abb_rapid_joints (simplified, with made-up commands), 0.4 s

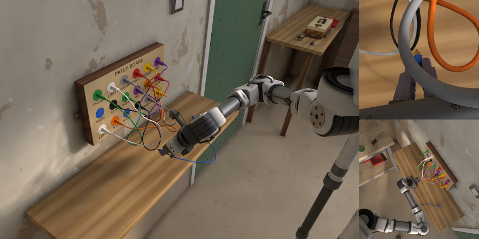R joints 58 71 -99 134 -148 94 -95, 702 41 898, 60 -13 -79, -22 -97 -1, 12. Torso joints 688. Base. Camera 417 737 1608, 26 -75 -61, -93 -36 5
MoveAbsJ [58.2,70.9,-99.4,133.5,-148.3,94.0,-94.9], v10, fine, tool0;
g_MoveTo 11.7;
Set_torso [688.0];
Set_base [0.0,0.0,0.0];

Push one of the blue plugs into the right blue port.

MoveAbsJ [58.6,71.9,-100.1,130.8,-150.6,90.9,-95.7], v80, fine, tool0;
g_MoveTo 0.0;
